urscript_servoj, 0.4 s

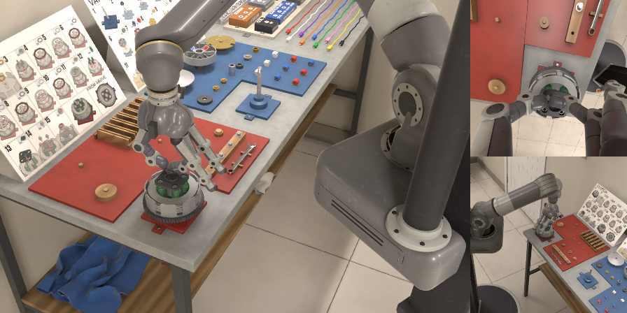R joints 10 53 56 112 -75 59 -154, 475 278 110, 0 0 -100, -80 -61 0, 2, tips 0 -14 159, 30 109 169, 0 11 161, -30 109 169. Torso joints 872. Base. Camera -366 689 862, 65 -45 -61, -57 -82 1
servoj([0.1769, 0.9237, 0.9801, 1.9598, -1.3146, 1.0263, -2.6833])
rq_move(252)
set_thumb([0.000, -0.014, 0.159])
set_index([0.030, 0.109, 0.169])
set_middle([0.000, 0.011, 0.161])
set_ring([-0.030, 0.109, 0.169])
set_torso([0.872])
set_base([0.000, 0.000, 0.0000])

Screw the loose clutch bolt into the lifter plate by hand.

servoj([-0.0163, 0.7625, 0.7097, 1.9587, -0.9798, 0.8278, -1.9578])
rq_move(255)
set_thumb([0.000, 0.006, 0.143])
set_index([0.030, 0.105, 0.172])
set_middle([0.000, -0.022, 0.135])
set_ring([-0.030, 0.106, 0.171])
set_base([0.000, 0.000, 0.0002])
